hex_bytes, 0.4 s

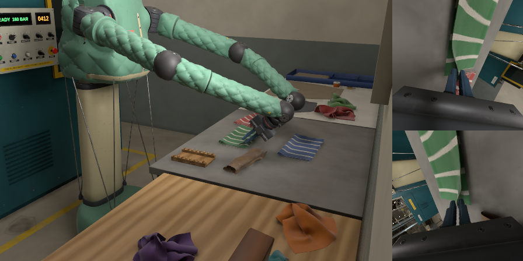R 229 555 1532, -64 70 32, 62 72 -32, 8. L 336 556 1742, -60 69 40, -62 -72 32, 8. Base. Camera 1393, 1 32 95, 100 -2 0

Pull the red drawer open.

7FB81178E800800800E288017F177D800800800E48800800800
